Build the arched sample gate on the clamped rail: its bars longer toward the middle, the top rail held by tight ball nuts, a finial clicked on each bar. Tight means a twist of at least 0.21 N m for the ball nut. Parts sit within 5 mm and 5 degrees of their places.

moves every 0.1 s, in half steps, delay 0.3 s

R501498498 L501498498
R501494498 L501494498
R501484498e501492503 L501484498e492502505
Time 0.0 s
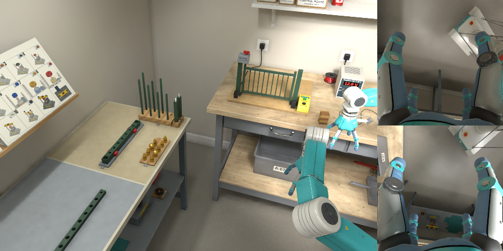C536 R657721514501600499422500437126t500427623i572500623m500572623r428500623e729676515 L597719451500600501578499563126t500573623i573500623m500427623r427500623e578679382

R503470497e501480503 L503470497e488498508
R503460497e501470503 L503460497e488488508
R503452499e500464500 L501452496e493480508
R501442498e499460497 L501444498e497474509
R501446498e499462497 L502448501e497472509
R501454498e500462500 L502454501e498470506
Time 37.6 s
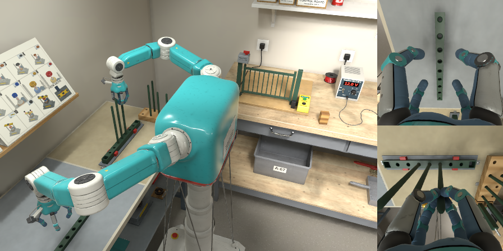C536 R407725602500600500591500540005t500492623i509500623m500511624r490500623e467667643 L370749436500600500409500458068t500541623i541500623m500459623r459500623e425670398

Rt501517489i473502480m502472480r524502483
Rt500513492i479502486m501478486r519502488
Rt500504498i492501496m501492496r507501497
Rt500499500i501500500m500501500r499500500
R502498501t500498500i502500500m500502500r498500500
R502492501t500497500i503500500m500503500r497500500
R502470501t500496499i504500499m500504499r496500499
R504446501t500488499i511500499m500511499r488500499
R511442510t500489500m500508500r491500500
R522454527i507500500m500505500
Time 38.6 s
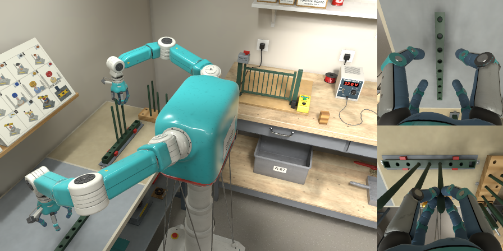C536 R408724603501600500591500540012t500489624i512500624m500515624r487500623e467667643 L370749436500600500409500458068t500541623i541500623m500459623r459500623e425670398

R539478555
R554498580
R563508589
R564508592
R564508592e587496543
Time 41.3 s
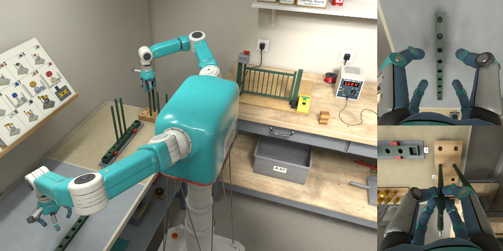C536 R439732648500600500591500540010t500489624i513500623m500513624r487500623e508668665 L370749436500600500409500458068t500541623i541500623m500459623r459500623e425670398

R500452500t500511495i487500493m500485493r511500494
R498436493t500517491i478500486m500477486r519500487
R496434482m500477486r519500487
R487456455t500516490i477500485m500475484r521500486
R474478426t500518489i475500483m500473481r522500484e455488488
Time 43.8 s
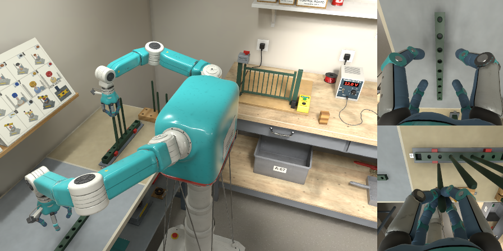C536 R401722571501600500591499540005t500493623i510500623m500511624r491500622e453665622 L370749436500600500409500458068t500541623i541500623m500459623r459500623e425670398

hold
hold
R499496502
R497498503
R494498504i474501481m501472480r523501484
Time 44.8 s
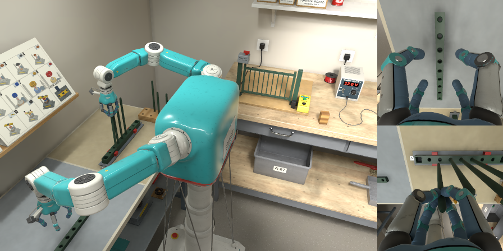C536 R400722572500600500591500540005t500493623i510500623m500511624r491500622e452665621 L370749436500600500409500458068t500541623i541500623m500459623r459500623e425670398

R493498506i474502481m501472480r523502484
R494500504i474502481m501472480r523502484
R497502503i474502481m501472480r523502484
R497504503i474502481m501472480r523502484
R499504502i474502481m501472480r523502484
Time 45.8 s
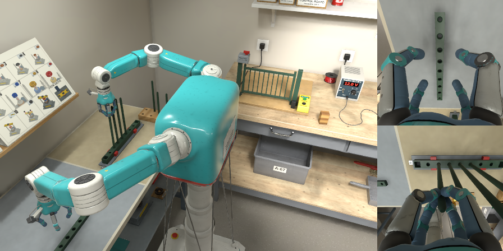C536 R396725575500600500591500540005t500493623i510500623m500511624r491500622e452667621 L370749436500600500409500458068t500541623i541500623m500459623r459500623e425670398

R501506496t501517489i474502481m502472480r522502484
R501508496t501517489i474502481m502472480r522502484
R501508496t501517489i474502481m502472480r523502484
R501508496t501517489i474502481m502472480r523502484
R501506496t501517489i474502481m502472480r523502484
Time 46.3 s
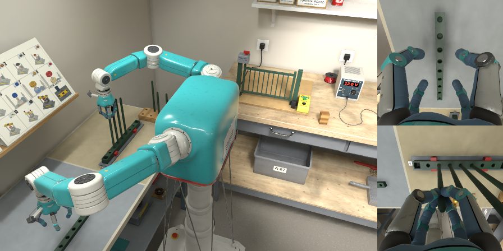C536 R396728574500600500591500540005t500493623i510500623m500511624r491500622e451669621 L370749436500600500409500458068t500541623i541500623m500459623r459500623e425670398

R501506498t501517489i474502481m502472480r522502484
R501506498t501517489i474502481m502472480r523502484
R501508498t501517489i474502481m502472480r523502484
R501506498t501517489i474502481m502472480r523502484
Rt501517489i474502481m502472480r522502484
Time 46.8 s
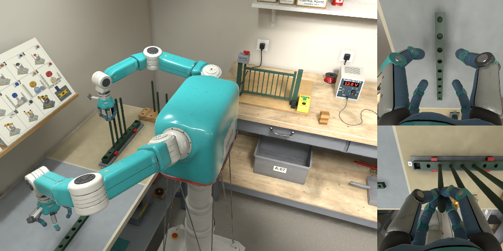C536 R396730573500600500591500540005t500493623i510500623m500511624r491500622e451670620 L370749436500600500409500458068t500541623i541500623m500459623r459500623e425670398

Rt501517489i474502481m502472480r523503484
Rt501517489i474502481m502472480r523503484
Rt501517489i474503481m502472480r523503484
Rt500509495i486501492m501484492r512501493
R504500500t500501500i499500500m500499500r501500500
Rt500499500i501500500m500501500r499500500
R502498501t500498500i502500500m500502500r498500500
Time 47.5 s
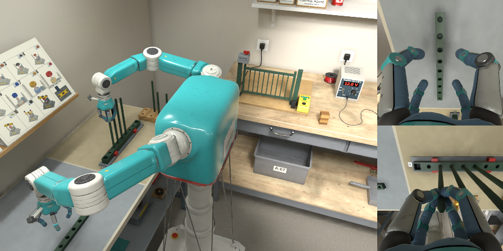C536 R396731573500600500591500540005t500493623i510500623m500511624r491500622e451671620 L370749436500600500409500458068t500541623i541500623m500459623r459500623e425670398

R502484501t500497499i503500499m500503499r497500499
R502458501t500491499i507500499m500507499r492500500
R502430501t500488499i511500499m500510499r488500500
R504410500t500490500i508500500m500507499r491500500
R509406510m500504500
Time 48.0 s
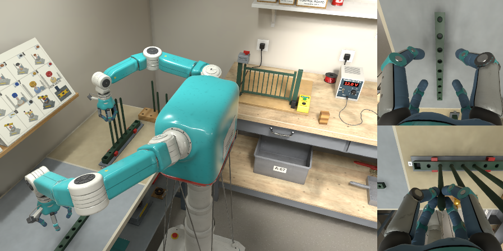C536 R396729573500600500591500540012t500489623i513500623m500515624r488500623e451670620 L370749436500600500409500458068t500541623i541500623m500459623r459500623e425670398

R517416528m500501500
R530440552
R542470571r500500501
R549494586
R551506592
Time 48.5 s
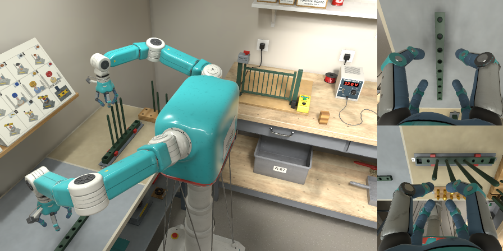C536 R398708578500600500591500540031t500477623i522500623m500522623r478500622e454660621 L370749436500600500409500458068t500541623i541500623m500459623r459500623e425670398

R551512592
R552514590
R551514592e571504562
R549514591
R551514592
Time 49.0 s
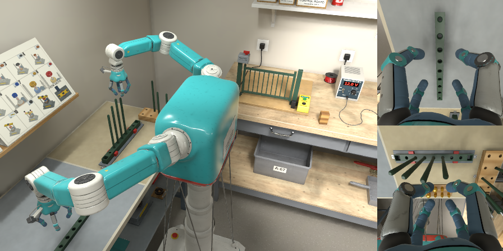C536 R411708601500600500591500540031t500477623i522500623m500522623r478500623e468659641 L370749436500600500409500458068t500541623i541500623m500459623r459500623e425670398

R551514592
R551514592
R552514590
R552514590
R549514591
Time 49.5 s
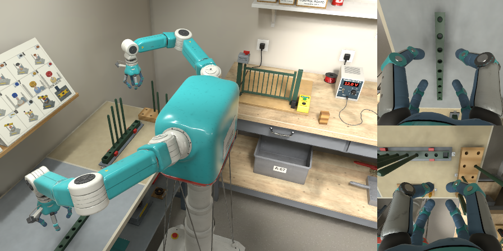C536 R424712626500600500591500540031t500477623i522500623m500522623r478500623e488661656 L370749436500600500409500458068t500541623i541500623m500459623r459500623e425670398

R549512591
R548512588
R541514573e547498507
R527516548
R514510525
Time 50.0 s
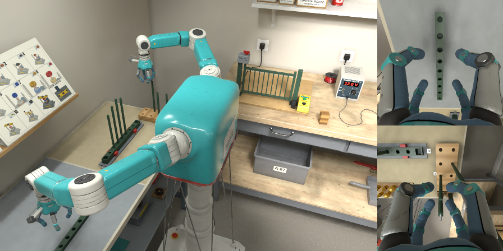C536 R438717651500600500591500540031t500477623i522500623m500522623r478500623e508664663 L370749436500600500409500458068t500541623i541500623m500459623r459500623e425670398

hold
R502498501
hold
hold
R502512501t500505500i496500500m500495500r506500500
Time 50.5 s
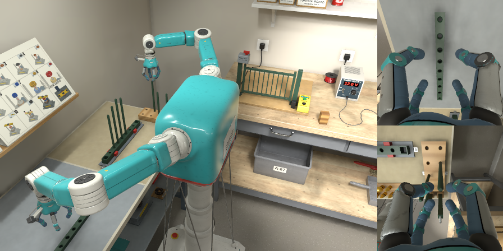C536 R443720660500600500591500540031t500477623i522500623m500522623r478500623e515664665 L370749436500600500409500458068t500541623i541500623m500459623r459500623e425670398

R502528501
R503540499t500505500i496500500m500495500r506500499
R503544499t500505500i496500500m500495500r506500499
R502536501t500505500i496500500m500495500r506500500
R502526501t500505500i496500500m500495500
Rt500505500i495500500m500495500r505500500
R501502498t500505500i495500500m500494500r506500500
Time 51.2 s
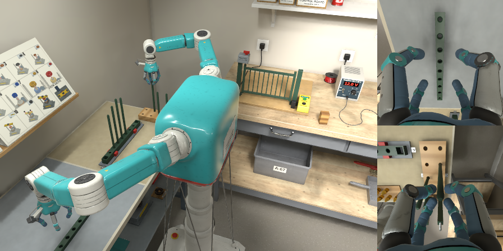C536 R443729660500600500592500540018t500484623i517500623m500516623r485500623e515667665 L370749436500600500409500458068t500541623i541500623m500459623r459500623e425670398

Rt500505500i495500500m500494500r506500500
R501494498t500501499i499500499m500498499r502500499
R502476501t500508495i489500494m500488493r511500493
R502454501t500514491i480500487m500479486r520500486
R500438496t500518488i475500483m500474481r525500481
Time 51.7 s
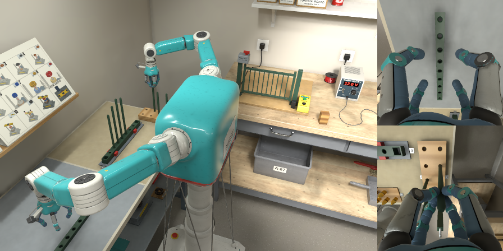C536 R443732660500600500591500540008t500490624i513500624m500512625r491500625e515667665 L370749436500600500409500458068t500541623i541500623m500459623r459500623e425670398

R499438487t500517489m500475482r524500482
R492454465r523500483
R482474438
R474488416e458494493
R468494403e448492489
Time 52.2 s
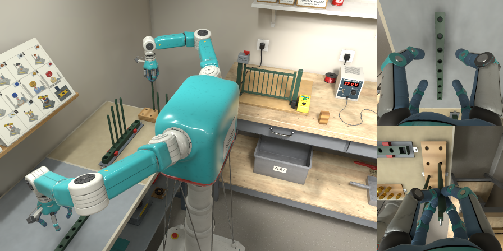C536 R443720659500600500592500540005t500491622i512500622m500510623r493500622e514664665 L370749436500600500409500458068t500541623i541500623m500459623r459500623e425670398

R466498396
R465500398
R459502404
R451504414
R450508428
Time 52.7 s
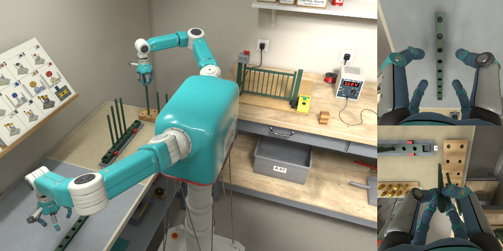C536 R435718637500600500591500540005t500491622i512500622m500510623r493500622e503663662 L370749436500600500409500458068t500541623i541500623m500459623r459500623e425670398

R451510441
R458508457
R465506468
R474504478
R484502486
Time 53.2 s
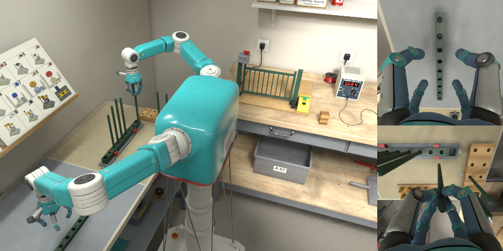C536 R423720616501600500591499540005t500491622i512500622m500510623r493500622e483665655 L370749436500600500409500458068t500541623i541500623m500459623r459500623e425670398

R494500493
R499498497
Ri475500483m501475482r522500484
Rm501475483
Rm501475483
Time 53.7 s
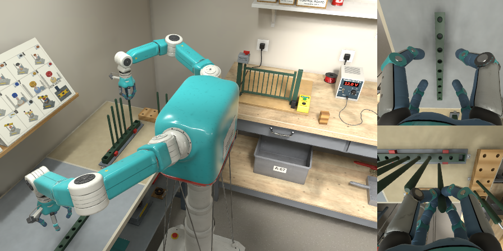C536 R416722610500600500591500540005t500491622i512500622m500510623r493500622e476666650 L370749436500600500409500458068t500541623i541500623m500459623r459500623e425670398

Rm501475482
R502498501m502475483
R499498502m502475483
R494498504m502475483r522500485
R493498506m502475482
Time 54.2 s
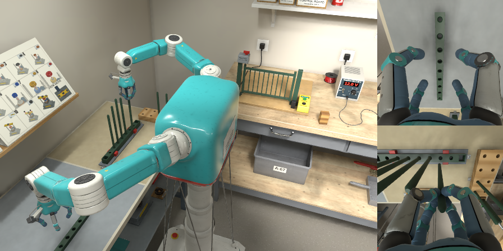C536 R416722610500600500591500540005t500491622i512500622m500510623r493500622e476666650 L370749436500600500409500458068t500541623i541500623m500459623r459500623e425670398

R493500506m502475482
R493500506t501516490m502475483
R492500505t501516490m502475483
R492498505t501516490m502475482
R494500504t501516490m502475482
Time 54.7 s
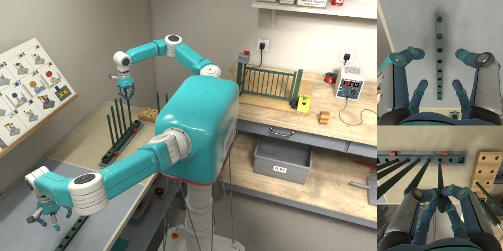C536 R414723611500600500591500540005t500491622i512500622m500510623r493500622e475667650 L370749436500600500409500458068t500541623i541500623m500459623r459500623e425670398

R494502504t501516490m502475482
R494504504t501516490m502475482
R497506501t501516490m502475482e500500500
R500506500t501516490m502475482e500500500
R503506499t501516490m502475482
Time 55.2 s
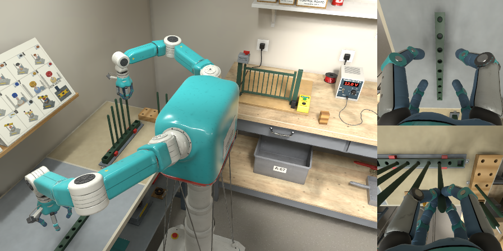C536 R412723613500600500591500540005t500491622i512500622m500510623r493500622e474667649 L370749436500600500409500458068t500541623i541500623m500459623r459500623e425670398

R503508499t501516490m502475482
R503508499t501516490m502475482
R501508498t501516490m503475482
R501508498t501516490m503475482
R501508498t501516490m503475482
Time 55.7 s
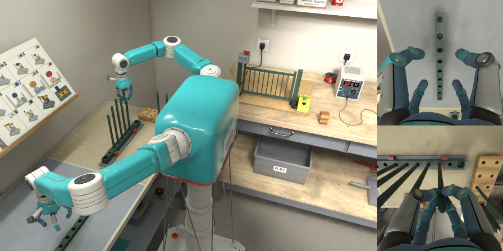C536 R412726613500600500591500540005t500491622i512500622m500510623r493500622e474668649 L370749436500600500409500458068t500541623i541500623m500459623r459500623e425670398

R503508499t501516490m503475482
R503508499t501516490m503475482
R501508498t501516490m503475482
R501508498t501516490m503475482
R501508498t501516490m503475482
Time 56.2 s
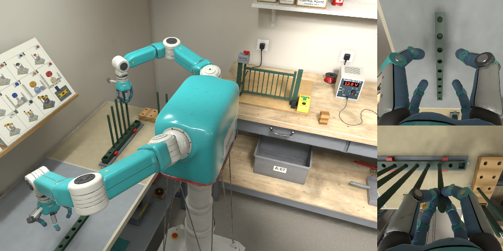C536 R411729613500600500591500540005t500491622i512500622m500510623r493500622e474670649 L370749436500600500409500458068t500541623i541500623m500459623r459500623e425670398

R503508499t501516490m503475482
Rt501516490m503475482
R503500499t501516490m503475482
Rt501516490m503475482
Rt501516490m503475482r521500485
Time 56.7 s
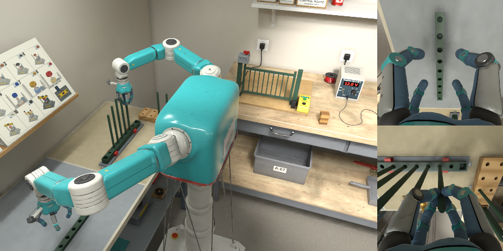C536 R411732613500600500591500540005t500491622i512500622m500510623r493500622e473671649 L370749436500600500409500458068t500541623i541500623m500459623r459500623e425670398

Rt501512493i480500488m502481488r517500490
Rt500504498i493500497m501493497r506500497
Rt500499500i501500500m500501500r499500500
R502498501t500498500i502500500m500502500r498500500
R502494501t500497500i503500500m500503500r497500500
R503470499t500496500i504500500m500504500r496500500
R504446500t500490500i510500500m500510500r488500500
R515440501t500491500i507500500
R532450506m500506500
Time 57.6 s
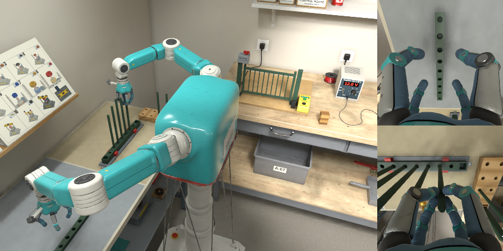C536 R411730613500600500591500540013t500487623i515500623m500514623r489500623e473670649 L370749437500600500409500458068t500541623i541500623m500459623r459500623e425670398

R561472514t500497500m500503500
R586490526
R596504540e590490546
R595510554e597494543
R584516567e598496534
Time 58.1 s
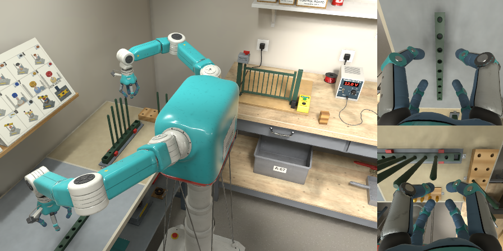C536 R423720616500600500591500540030t500478623i522500623m500522623r478500623e484665655 L370749436500600500409500458068t500541623i541500623m500459623r459500623e425670398

R573518578
R566520582
R561520578
R547520558
R527518536
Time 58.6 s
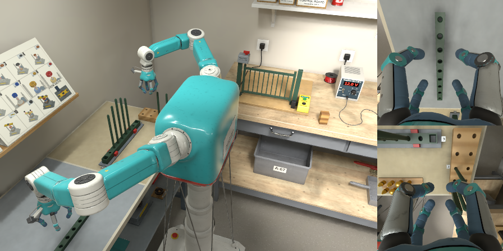C536 R443724632500600500591500540031t500478623i522500623m500522623r478500623e506664663 L370749436500600500409500458068t500541623i541500623m500459623r459500623e425670398

R511510517
hold
hold
hold
hold
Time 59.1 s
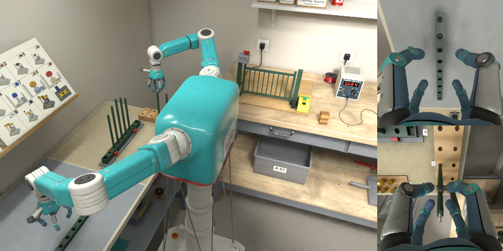C536 R451729643500600500591500541031t500478623i522500623m500522623r478500623e520664665 L370749436500600500409500458068t500541623i541500623m500459623r459500623e425670398

R501510498t500504500i496500500m500495500r505500500
R501526498
R501540498t500504500i496500500m500495500
R501544498t500504500i495500500m500494500r505500500
R503536499t500504500i495500500m500494500r505500500
R503524499t500504500i495500500m500494500r505500500
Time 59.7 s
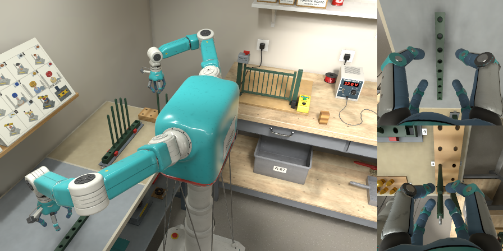C536 R451732643500600500592500540025t500481623i520500623m500519623r481500623e519665665 L370749436500600500409500458068t500541623i541500623m500459623r459500623e425670398

R501512498t500504500i495500500m500494499r505500500
Rt500504500i495500500m500494499r505500500
Rt500505500i495500500m500494500r505500500
Rt500499500i499500500m500499500r506500500
Rt500504497i493500496m500493496r507500496
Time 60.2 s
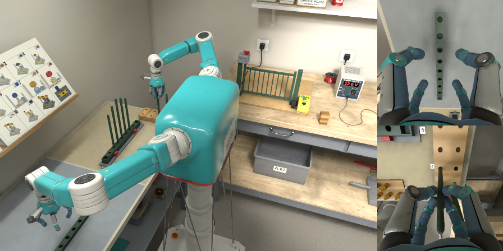C536 R451740643500600500591500540012t500486623i514500623m500512623r487500623e518669666 L370749436500600500409500458068t500541623i541500623m500459623r459500623e425670398

R502494501t500511493i483500490m500483489r516500489
R502474501t500517490i475500483m500476483r523500483
R501450498t500517489i475500482m500476482r524500482
R498438493t500517490i475500483m500477483r523500484
R495438485
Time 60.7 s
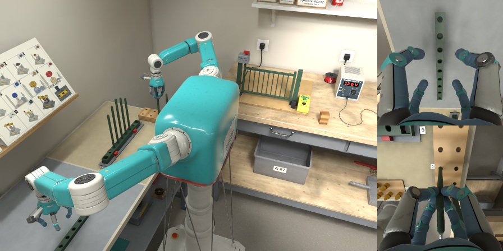C536 R451740643500600500591500540007t500488623i511500623m500509623r491500623e518669666 L370749436500600500409500458068t500541623i541500623m500459623r459500623e425670398

R479456460e470484495
R464478431
R454492410
R449496402
R448496400
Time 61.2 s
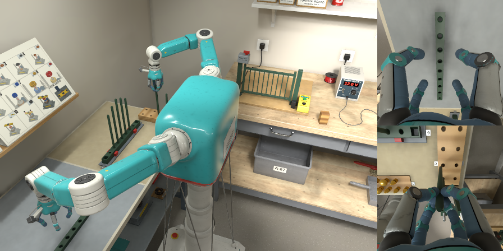C536 R449727639500600500591500540005t500489622i511500623m500508622r492500622e516664665 L370749436500600500409500458068t500541623i541500623m500459623r459500623e425670398

R446496399
R446498399e401502457
R448498400e404498447
R448498400
R448496400
